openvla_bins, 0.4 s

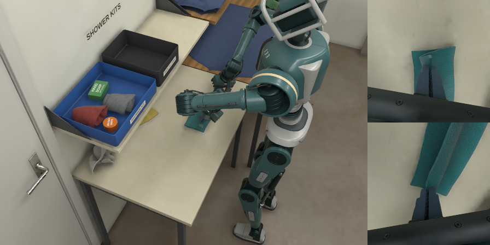R 167 -157 2001, -35 52 78, -91 2 -42, 3. L 94 -9 1882, -34 51 79, -72 -68 13, 3. Base. Camera 2255, -1 -65 -76

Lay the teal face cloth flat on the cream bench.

132 141 141 128 128 128 9 133 141 140 128 128 128 9 128 128 128
